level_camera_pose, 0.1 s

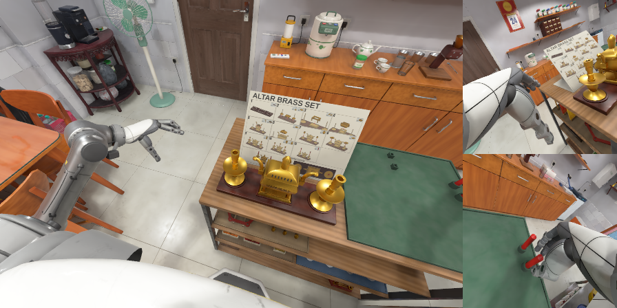R 862 563 306, 0 100 1, 85 0 53, 32, tips 15 27 134, 26 75 135, 7 75 136, -11 44 71. L -220 474 428, 44 89 13, -55 37 -75, 104, tips 9 10 133, 25 -112 135, 6 -113 135, -11 -113 131. Base. Camera 652, 0 77 63, 100 0 0
R716641327500600501585500553032t500500500i500500500m500500500r500500500 L445619357544589513445537425104t500500500i500500500m500500500r500500500 B500500500

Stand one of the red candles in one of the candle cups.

R716641327500600501585500553023t501506500i500496500m500494500r500499500 L445619357544589512445538425104
